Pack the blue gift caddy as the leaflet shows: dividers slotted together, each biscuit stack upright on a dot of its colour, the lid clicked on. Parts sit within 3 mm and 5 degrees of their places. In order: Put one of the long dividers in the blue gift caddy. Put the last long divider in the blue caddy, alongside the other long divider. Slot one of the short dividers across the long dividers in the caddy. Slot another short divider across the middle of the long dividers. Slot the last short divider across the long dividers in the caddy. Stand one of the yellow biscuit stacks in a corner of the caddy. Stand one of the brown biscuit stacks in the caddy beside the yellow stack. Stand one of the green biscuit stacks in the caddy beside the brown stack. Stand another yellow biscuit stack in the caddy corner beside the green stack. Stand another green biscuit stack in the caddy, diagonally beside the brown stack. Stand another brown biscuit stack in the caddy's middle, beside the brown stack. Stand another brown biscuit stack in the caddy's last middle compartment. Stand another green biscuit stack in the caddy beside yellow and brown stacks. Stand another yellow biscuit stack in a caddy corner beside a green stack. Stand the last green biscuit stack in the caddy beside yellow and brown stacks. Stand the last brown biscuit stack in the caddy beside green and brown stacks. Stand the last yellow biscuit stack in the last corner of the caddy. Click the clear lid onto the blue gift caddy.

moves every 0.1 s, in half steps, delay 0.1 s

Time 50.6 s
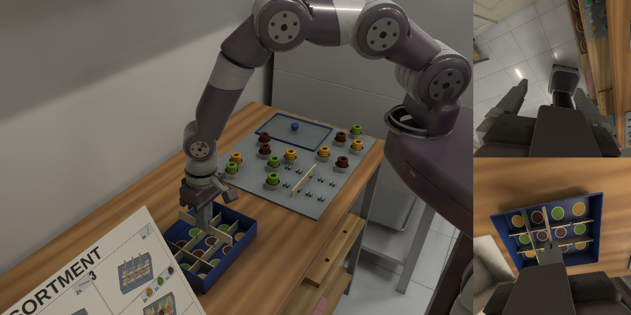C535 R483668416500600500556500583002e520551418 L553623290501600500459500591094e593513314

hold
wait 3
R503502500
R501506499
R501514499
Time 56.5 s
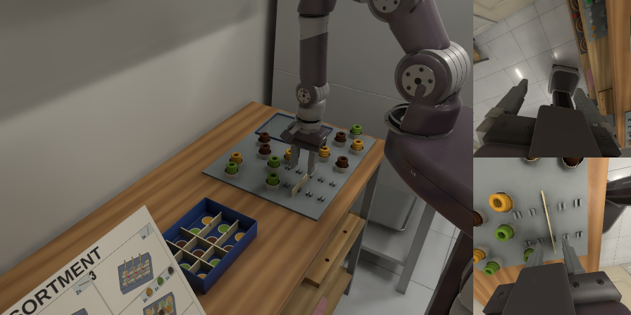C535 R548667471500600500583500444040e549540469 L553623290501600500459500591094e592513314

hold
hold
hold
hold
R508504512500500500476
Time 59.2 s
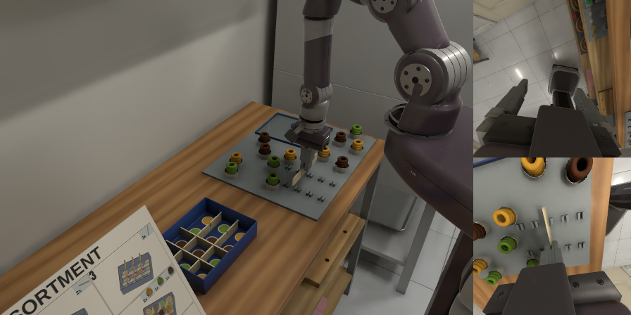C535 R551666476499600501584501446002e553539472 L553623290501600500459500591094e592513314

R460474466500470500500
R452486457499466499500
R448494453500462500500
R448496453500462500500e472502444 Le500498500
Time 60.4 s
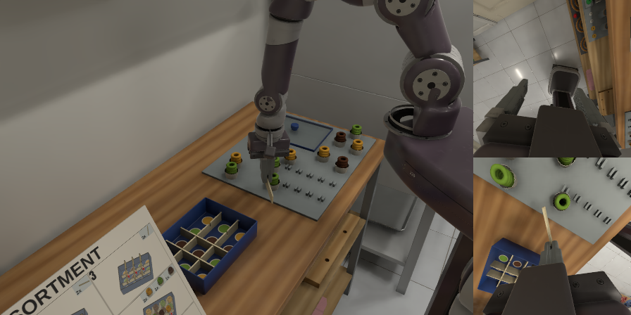C535 R519662449501600500598499521002e536538442 L552623290501600500459500591094e592513314

R445498453500462500500
R445498453501462501500
R446500454500462503500
R446502454499462501500
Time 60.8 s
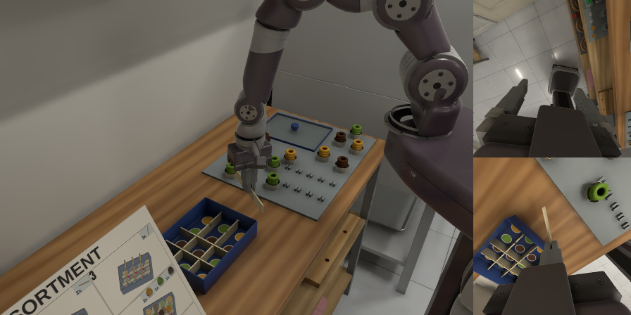C535 R507662440500600501588499547002e531540433 L552623290501600500459500591094e592513314

R446508454499462501500
R448512456499462501500
R456516462499462501500
R466518469500462500500
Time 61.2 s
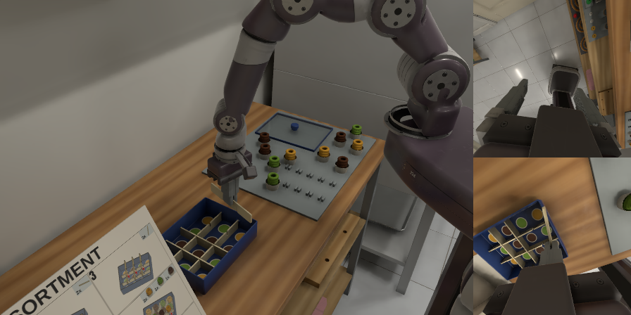C535 R496664430500600500572500570002e526545427 L553623290501600500459500591094e592513314

R477516478500468500500
R485512487500478503500
R496506493
R500500497500496500500
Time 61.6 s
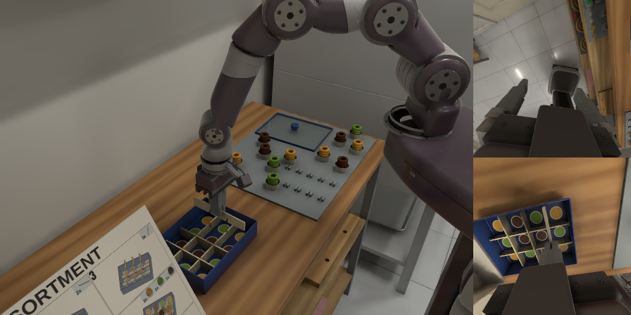C535 R491667426500600500556500583002e524549425 L552623290501600500459500591094e592513314

hold
R501498501500500500500
hold
hold
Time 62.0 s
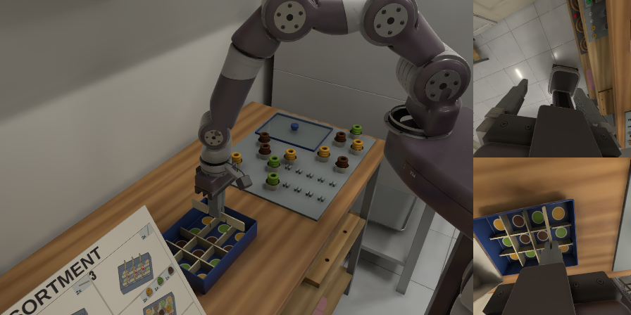C535 R491667426500600500556500583002e524549425 L553623290501600500459500591094e592513314

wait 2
R503502497
R503508497
R503514500
R503520500
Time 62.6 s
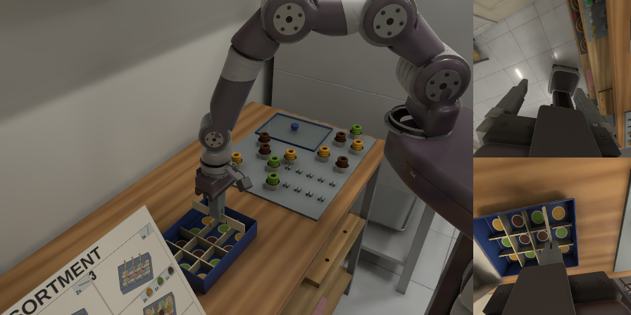C535 R491669426500600500556500583002e524550425 L553623290501600500459500591094e592513314

R503524500
R503526500
R501524501
R503524500
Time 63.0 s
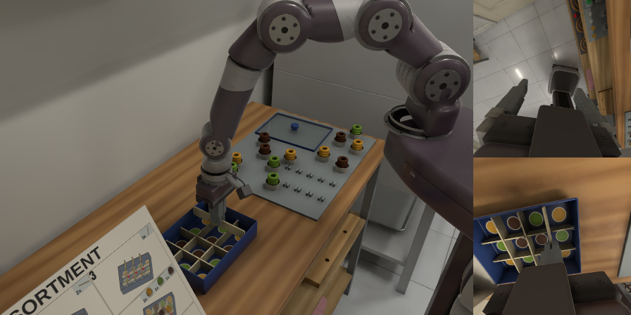C535 R491675426500600500556500583002e522555425 L553623290501600500459500591094e592513314

R501524499
R501526499
R500522500
R503516500
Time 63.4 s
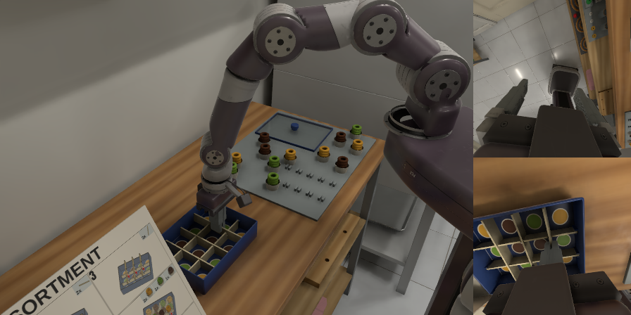C535 R491680426500600500556500583002e520560425 L553623290501600500459500591094e592513314

R503508500
hold
hold
hold
R503504500500500500512
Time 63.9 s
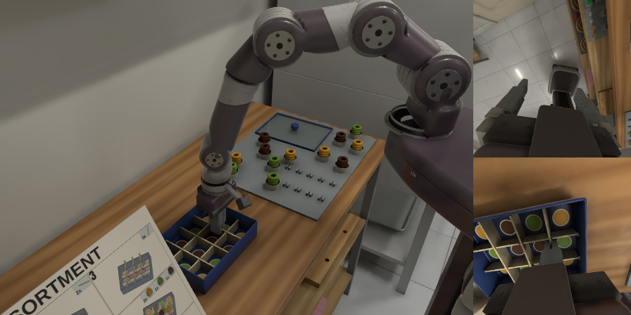C535 R491681426500600500556500583002e520561425 L553623290501600500459500591094e592513314

hold
hold
hold
hold
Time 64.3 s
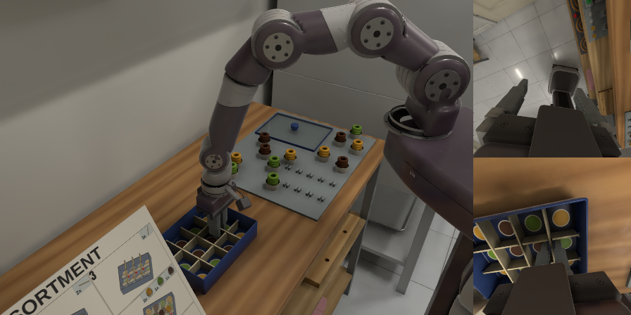C535 R491682426501600500556500583014e520562425 L552623290501600500459500591094e592513314

hold
hold
R503478500
R503454500
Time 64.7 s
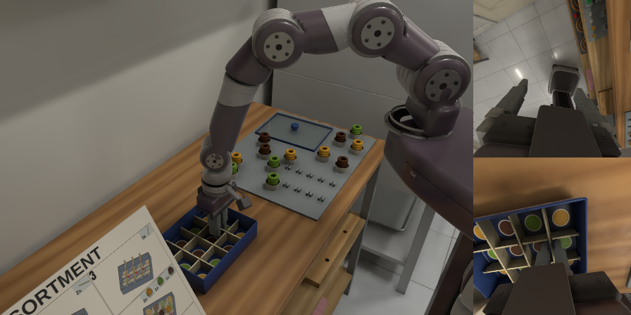C535 R491682426500600500556500583014e520561425 L553623290501600500459500591094e592513314

R503434500
R504428504500500500532
R516438523500498500500
R534456545
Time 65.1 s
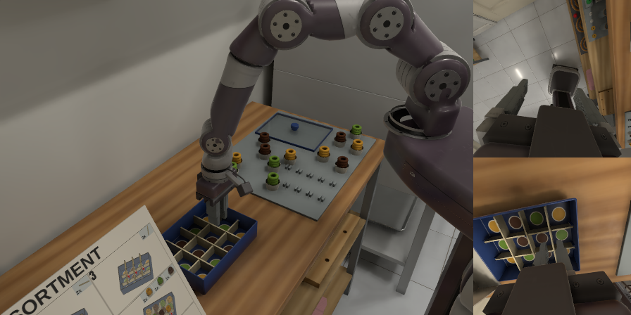C535 R491668427500600500556500583046e525548426 L553623290501600500459500591094e592513314

R549476567500496500500
R558488580501494499500
R563496586501494499500
R563498586501496499500
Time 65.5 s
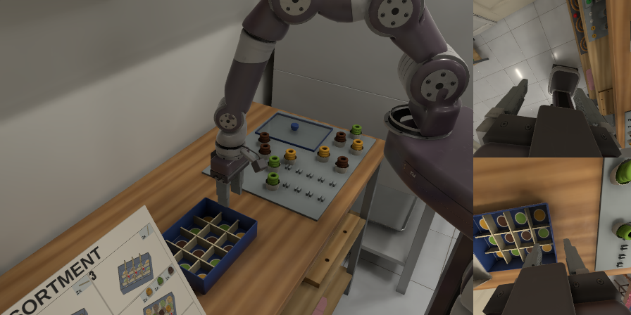C535 R501664441499600500553500585046e530542437 L553623290501600500459500591094e592513314

R563498586501496499500
R563500586501494499500
R563500586501494499500
R563498586501494499500
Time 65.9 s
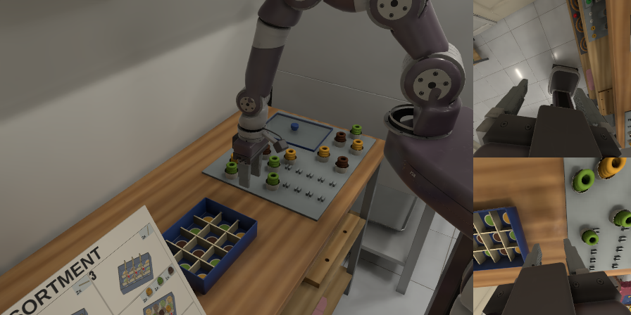C535 R514664459500600499549501587046e536541451 L553623290501600500459500591094e592513314

R565498587
R565498587501496499500
R563500586501494499500
R563500586503494500500
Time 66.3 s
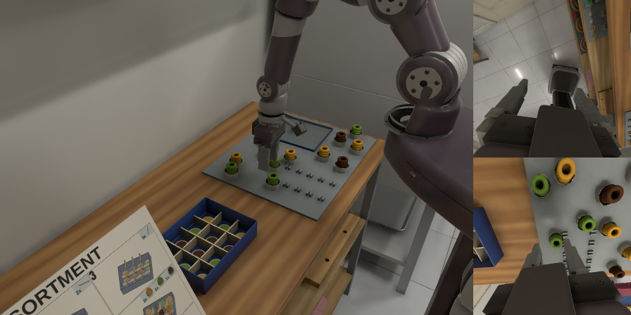C535 R527664476500600499546501589046e546541464 L553623290501600500459500591094e592513314

R563502586503494500500
R562506584501496499500
R557512576501496499500
R547516563503494497500
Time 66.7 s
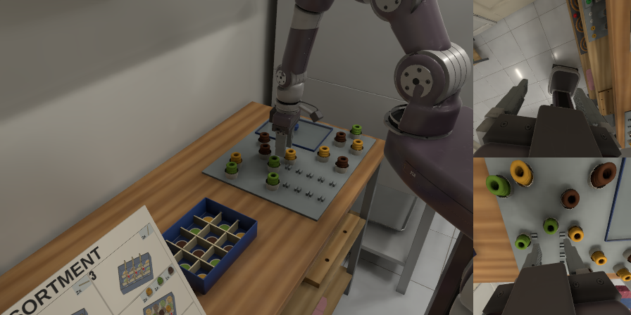C535 R538664492499600499543501590046e553542473 L553623290501600500459500591094e592513314

R535516544
R523514528501498499500
R512508513
hold
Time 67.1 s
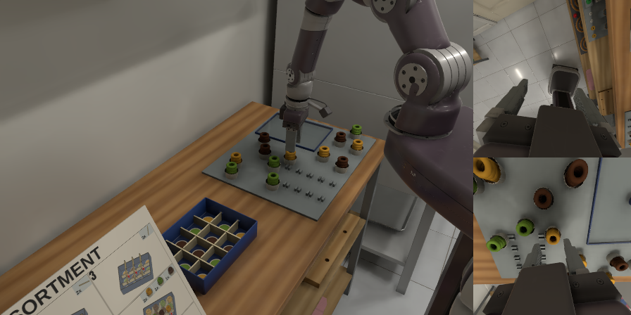C535 R545668502500600499540501591046e559546480 L553623290501600500459500591094e592513314

hold
hold
hold
hold
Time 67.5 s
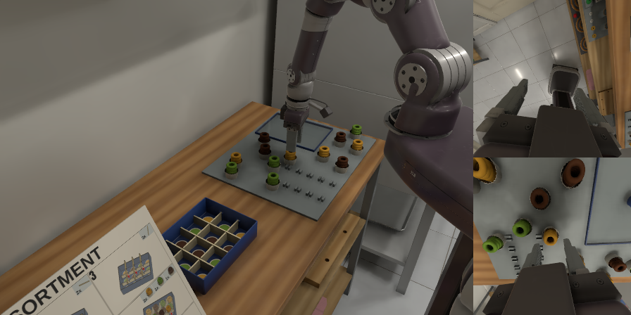C535 R546668502500600500540500592046e559547480 L553623290501600500459500591094e592513314

R503500497
hold
hold
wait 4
R500508497
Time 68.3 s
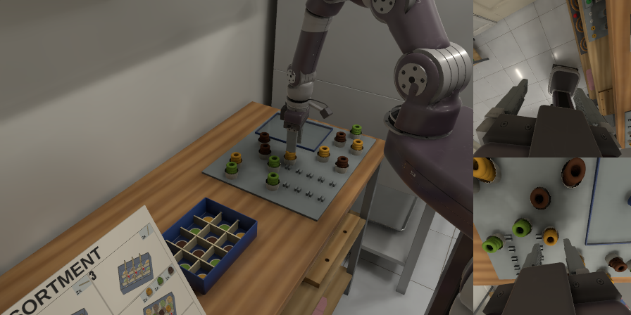C535 R546669502500600500540500591046e558547480 L553623290501600500459500591094e592513314

R500518494
R500526494
R501526499
R501520499501498501500
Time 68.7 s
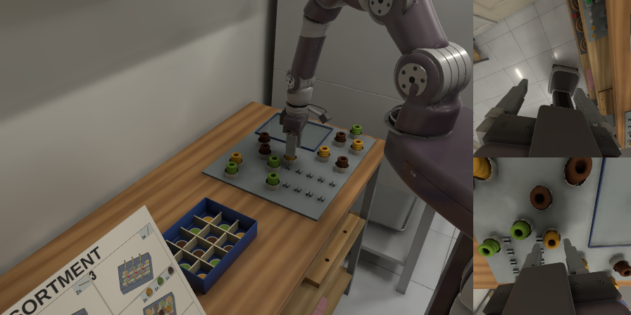C535 R545673501500600500540500591046e557550481 L553623290501600500459500591094e592513314

R501512499
R501504499
hold
hold
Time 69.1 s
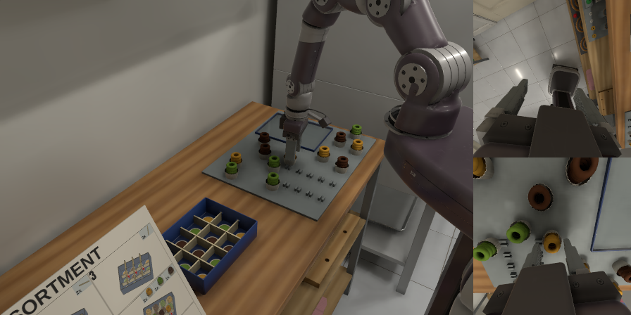C535 R545676501500600500540500592046e557553482 L553623290501600500459500591094e592513314

R503498500500500500480
hold
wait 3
R501498499500500500494
hold
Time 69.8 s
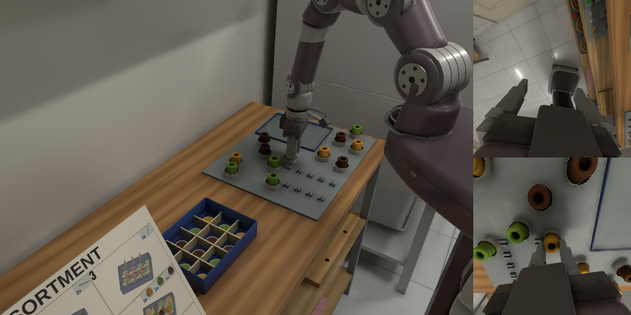C535 R545676502500600500540500592030e557553482 L553623290501600500459500591094e592513314

hold
R501482499
R501466499
R501452499
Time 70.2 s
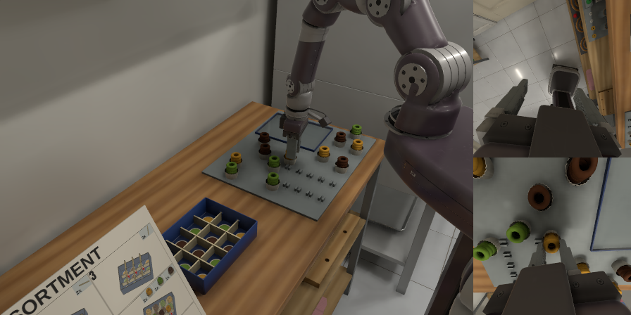C535 R545673502500600500540500592030e558550481 L552623290501600500459500591094e592513314

R500446494
R488440481500496500500
R472440464500492500500
R451456442500488500500
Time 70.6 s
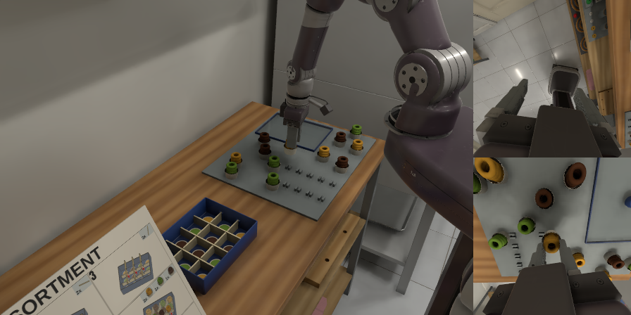C535 R544664500500600501539500592030e558542477 L553623290501600500459500591094e592513314

R435476421497486500500
R428490411497486500500
R426496408499484501500
R427500410499484501500
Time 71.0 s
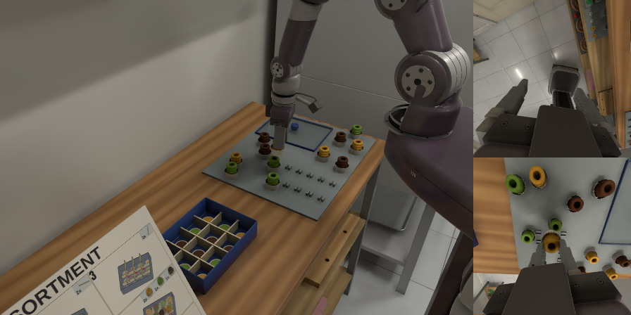C535 R530658483501600501529499596030e547536463 L552623290501600500459500591094e592513314

R427500410499484501500
R425498411499486501500
R425498408497486503500
R428500408497484503500
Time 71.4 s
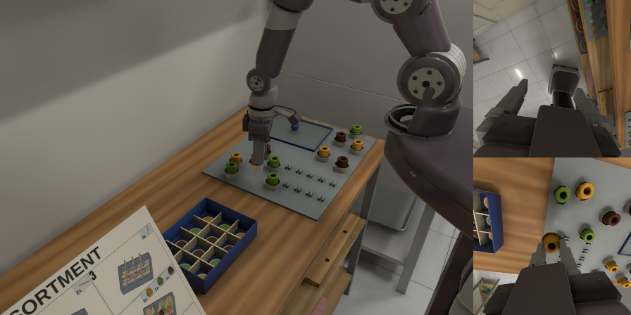C535 R516658468501600501520499598030e540537453 L552623290501600500459500591094e592513314

R427500410499484501500
R427500410499484501500
R425498408499486501500
R427498410499486501500
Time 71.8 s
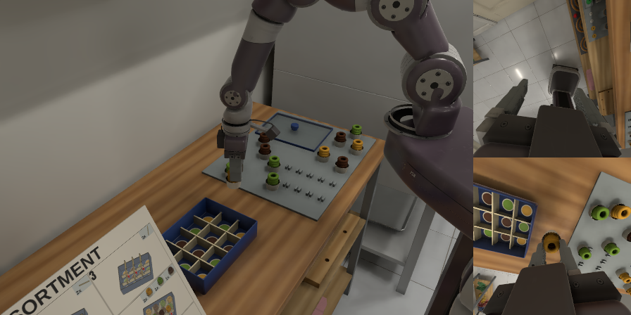C535 R498658447501600501507499600030e530540436 L552623290501600500459500591094e592513314

R427500410499484501500
R427500410497484503500
R427500410497484503500
R425502411499484501500
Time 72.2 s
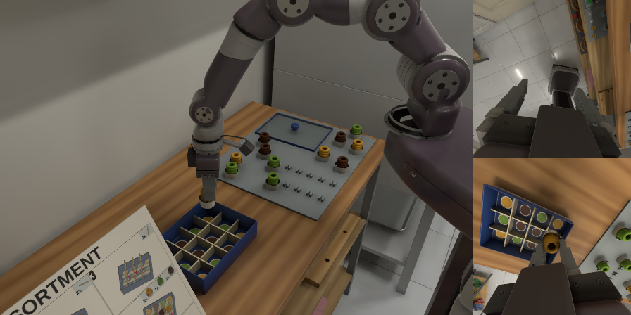C535 R483658428500600501497499600030e524546424 L553623290501600500459500591094e592513314

R427506412499486501500
R438514421499486501500
R449520436499486501500
R463520455499488501500
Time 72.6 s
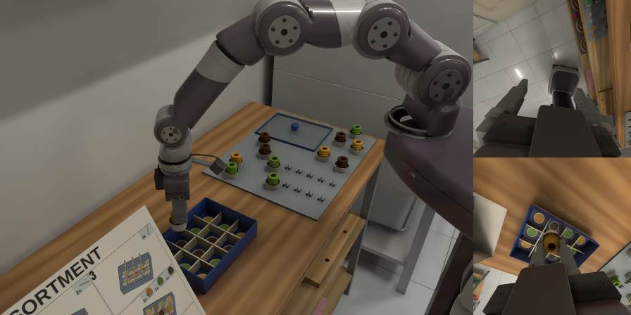C535 R470659413501600501488499599030e520554417 L552623290501600500459500591094e592513314

R478518471500490503500
R489510485
hold
hold
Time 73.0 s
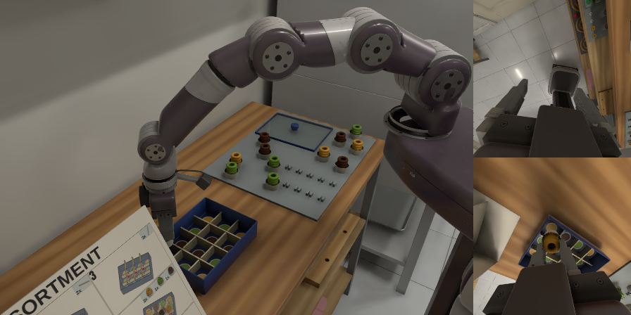C535 R464663406500600501481499598030e517562413 L553623290501600500459500591094e593513314

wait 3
R501498501
R503498503
hold
hold
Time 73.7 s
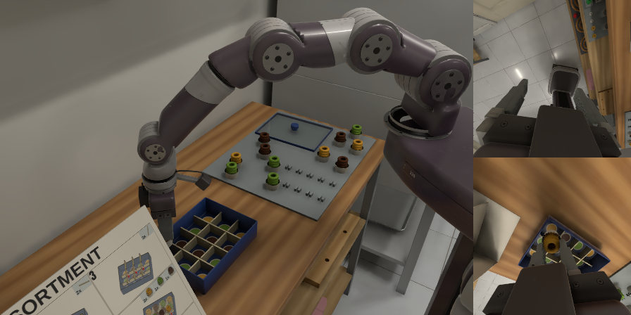C535 R464663407500600501481499598030e517562413 L553623290501600500459500591094e592513314

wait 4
R500504500
R500512500
R501528501
R501542501
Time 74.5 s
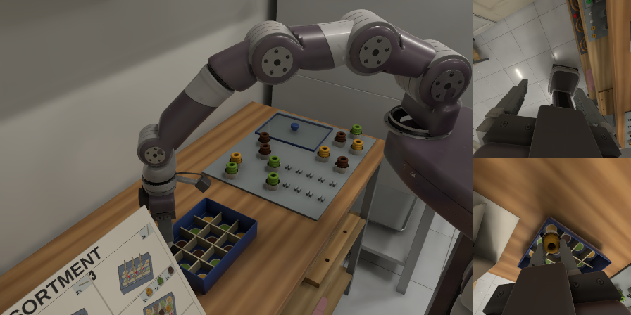C535 R463665407500600501481499598030e517564413 L553623290501600500459500591094e592513314

R501546501
R503542500
R503532500499500501500
R503524500
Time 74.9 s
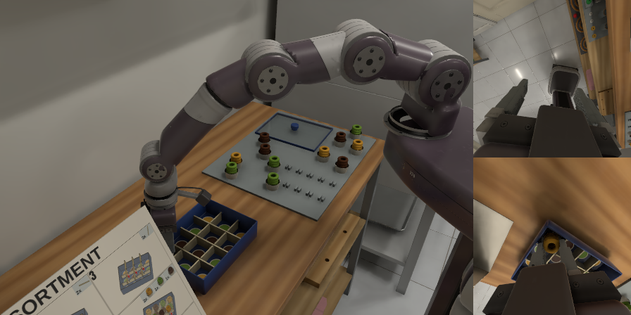C535 R463675407500600500481500598030e516573413 L552623290501600500459500591094e592513314

R503512500
hold
hold
hold
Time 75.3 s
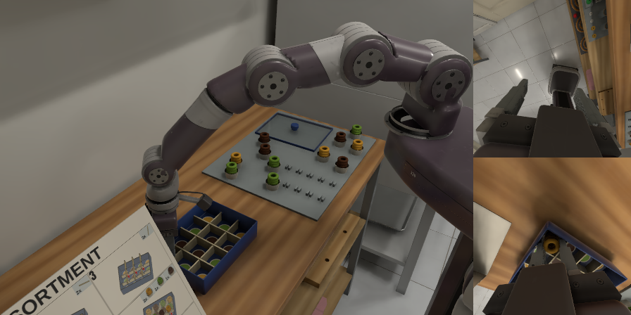C535 R463677407499600500481500598030e516574413 L553623290501600500459500591094e592513314

R503502500499500499510
R503502500500500500506
hold
hold
hold
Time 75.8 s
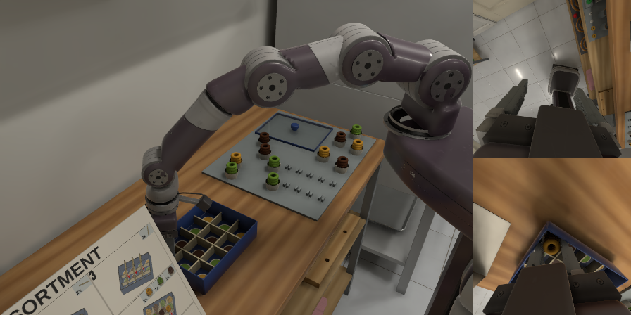C535 R463677407500600500481500598036e516575413 L552623290501600500459500591094e592513314

hold
hold
R503484500
R503468500
R501454501
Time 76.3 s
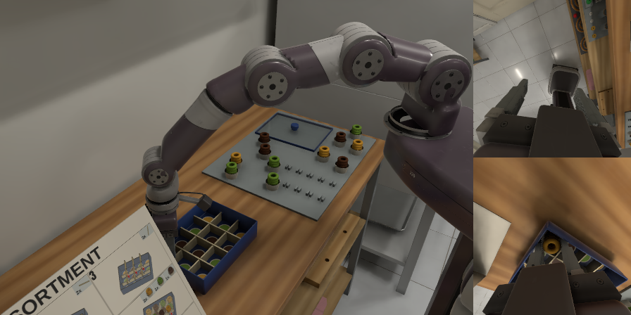C535 R463675407499600500481500598036e516571413 L552623290501600500459500591094e592513314

R504448504500500500510
R518452525500502500500
R531462551500506497500
R544476574500510497500
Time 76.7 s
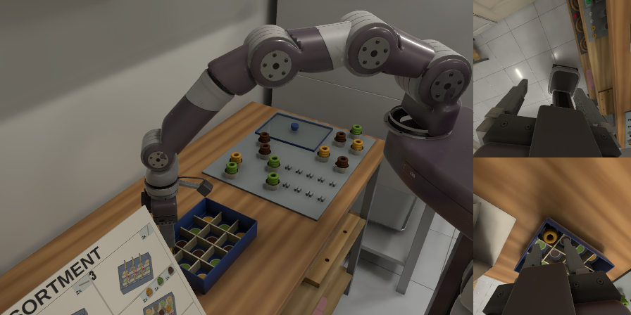C535 R464667409499600500481500598046e517564414 L553623290501600500459500591094e592513314

R552488588500512500500
R557496594500512500500
R557498594501512499500
R557498594501512499500
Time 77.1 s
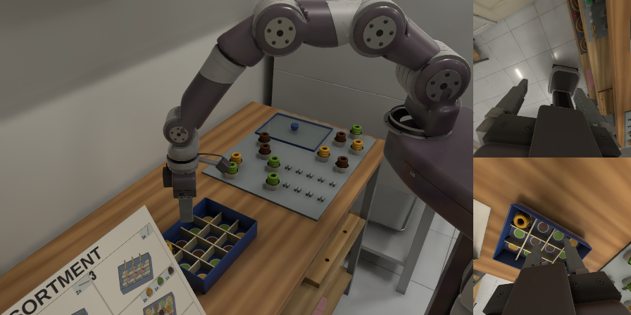C535 R476664428499600500490500600046e521552427 L553623290501600500459500591094e592513314

R556498595501512499500
R556498595501512499500
R557498594501512499500
R557500594501512499500
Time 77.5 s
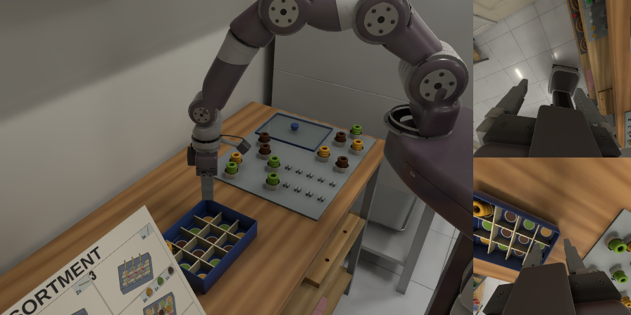C535 R487664448499600500499500600046e526548440 L553623290501600500459500591094e592513314

R557500594501514499500
R557498594501514499500
R559498596501512499500
R556498595501512499500
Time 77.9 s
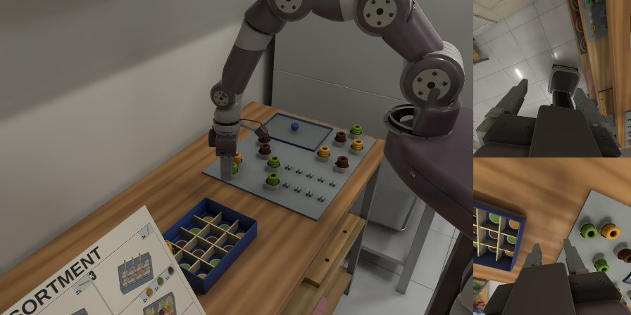C535 R499664467500600500508501600046e532547453 L553623290501600500459500591094e592513314

R556498595501512499500
R557498594503512500500
R557498594503512500500
R557500594501512499500
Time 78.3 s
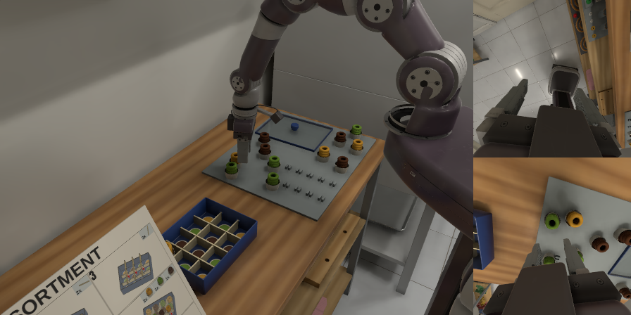C535 R511664486500600500517500599046e540547466 L552623290501600500459500591094e592513314

R556504593501512499500
R552512583501512499500
R543516569503512500500
R529516549503510500500
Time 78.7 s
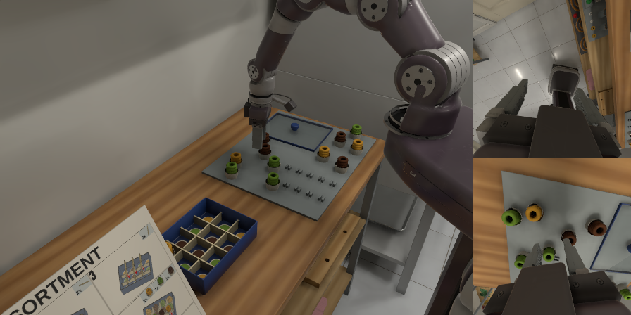C535 R521666504500600499525501597046e547551476 L552623290501600500459500591094e592513314

R520514530501508499500
R512506516
R505500506
R501498501501500501500
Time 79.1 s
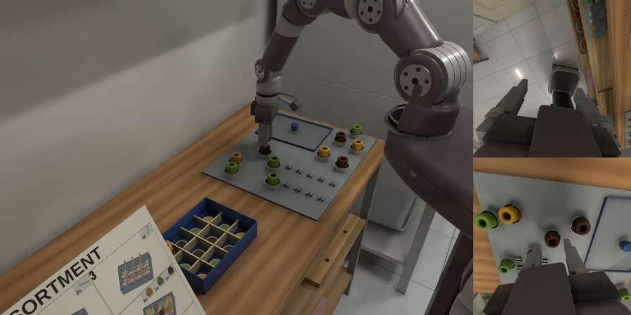C535 R525668510500600500530500596046e549554479 L552623290501600500459500591094e592513314

hold
hold
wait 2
R503498497
hold
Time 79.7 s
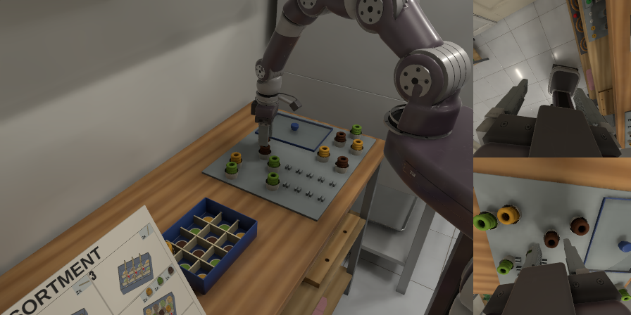C535 R525668510500600500530500596046e549554479 L552623290501600500459500591094e592513314

hold
R501496499
hold
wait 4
R503510497
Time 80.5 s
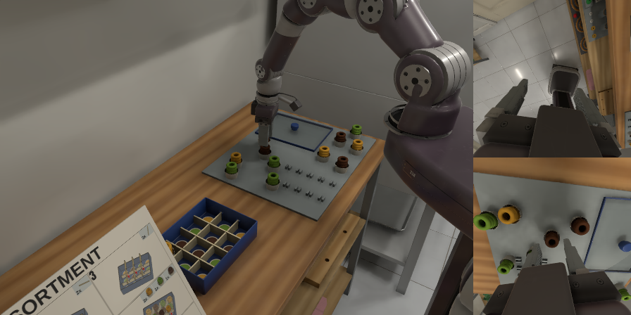C535 R525668510500600500530500596046e549553479 L553623290501600500459500591094e592513314

R503520497
R503526497
R501526499
R501522499
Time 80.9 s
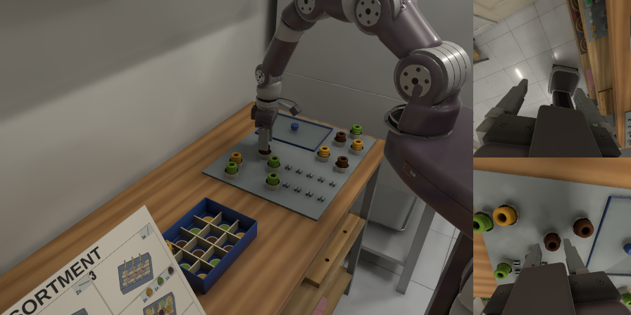C535 R525673510500600500530500596046e548556480 L552623290501600500459500591094e592513314

R501514499
hold
hold
R503498500500500500480
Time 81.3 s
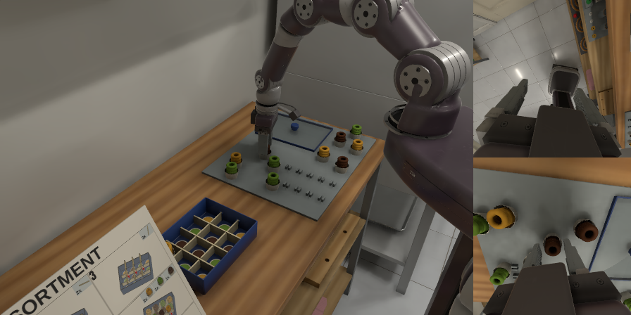C535 R525675510500600500530500596046e547560480 L552623290501600500459500591094e592513314

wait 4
R501498499500500500495
hold
hold
R501484499
